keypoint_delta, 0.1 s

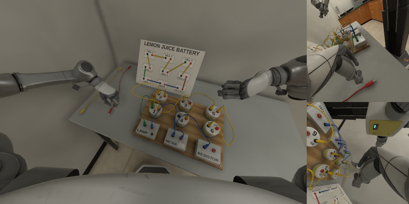R 285 346 321, -59 56 58, -71 0 -71, 12, tips 16 31 122, 18 71 124, 6 47 80, -11 44 71. L -243 542 367, 0 99 -17, -96 5 29, 7, tips 17 -34 122, 19 -68 124, 7 -47 78, -11 -43 71. Base. Camera 617, 0 81 59, 100 0 0

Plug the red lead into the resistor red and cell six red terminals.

R500500500503500503497500496t500500500i500500500m500500500r500500499 L489523521487497486496498486t500502500i499498500m500500502r500500500 B500500500
